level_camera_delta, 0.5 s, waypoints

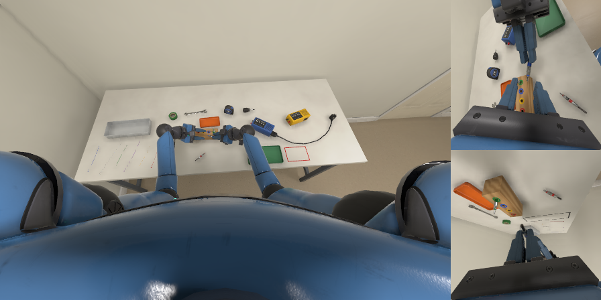R -59 763 443, -74 62 26, -19 18 -96, 9. L -133 750 450, 67 66 33, -21 60 -77, 34. Camera 934, 0 91 42, 100 0 0

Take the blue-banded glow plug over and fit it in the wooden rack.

R500496503501497500498 L503502500498498498500
